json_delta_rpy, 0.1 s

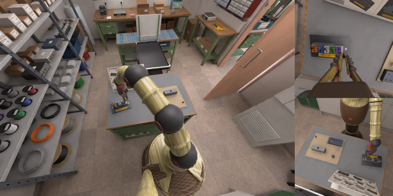R 635 284 140, -1 -2 -100, 26 -97 1, 10. Base. Camera 48 182 1027, 52 -12 -85, -22 -98 1

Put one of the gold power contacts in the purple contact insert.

{"arm": {"position": {"x": 2.9, "y": 6.6, "z": -3.6}, "grip": 0.00}}
